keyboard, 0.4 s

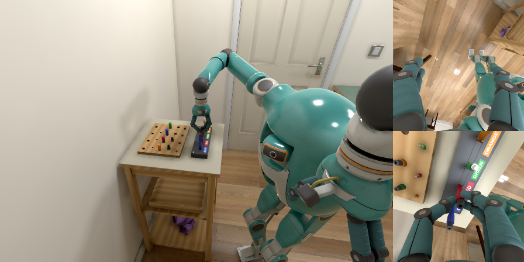R 19 566 862, 1 100 0, 96 0 28, 6, tips 0 -12 145, 12 12 146, -12 12 146. L 203 322 187, 0 100 0, -26 0 97, 126, tips 0 75 145, 12 -74 147, -12 -74 147. Base. Camera 1525, 0 55 83, 100 1 0

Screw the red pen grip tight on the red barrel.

R> w3 e48 x6
